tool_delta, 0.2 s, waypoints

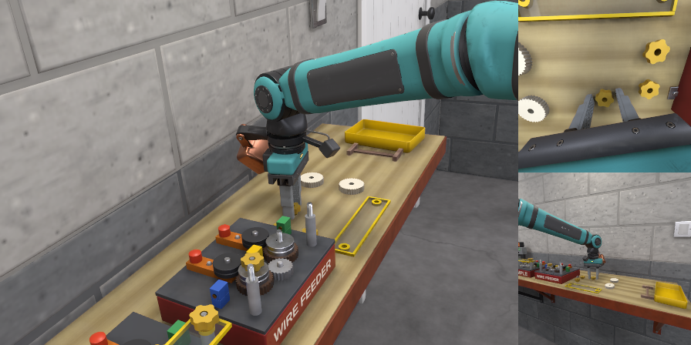R 22 454 813, 0 100 0, -33 0 -94, 40. Camera 1350, -4 42 91, 100 9 0

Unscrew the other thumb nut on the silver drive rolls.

R503509450500499533500
